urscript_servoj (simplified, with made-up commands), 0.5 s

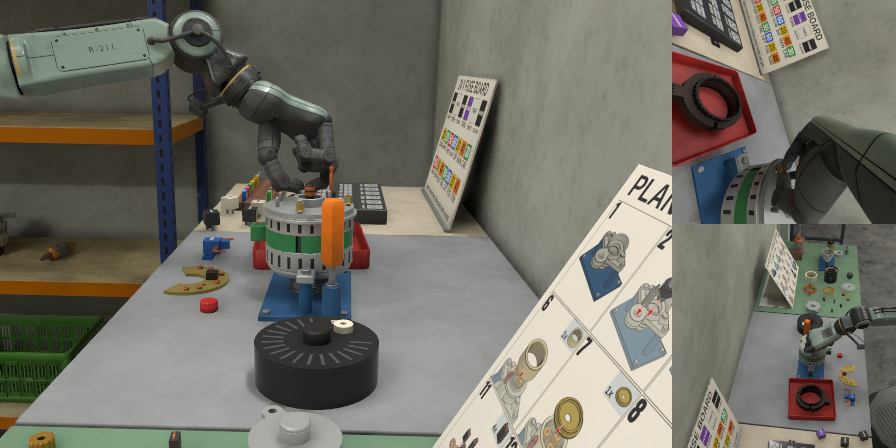R joints 7 4 95 -21 -56 -10, 621 -137 140, 4 -46 -89, 100 -1 5, 0, tips 22 42 128, 24 68 131, 9 53 82, -13 49 73. Torso joints 817. Base. Camera 237 -950 323, 45 86 -25, 89 -46 2
servoj([0.1189, 0.0743, 1.6582, -0.3604, -0.9792, -0.1732])
rq_move(255)
set_thumb([0.022, 0.042, 0.128])
set_index([0.024, 0.068, 0.131])
set_middle([0.009, 0.053, 0.082])
set_ring([-0.013, 0.049, 0.073])
set_torso([0.817])
set_base([0.000, 0.000, 0.0000])

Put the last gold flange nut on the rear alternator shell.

servoj([0.1185, 0.0786, 1.6444, -0.3624, -0.9718, -0.1695])
set_thumb([0.023, 0.045, 0.128])
set_index([0.025, 0.065, 0.130])
set_base([0.000, 0.000, 0.0001])
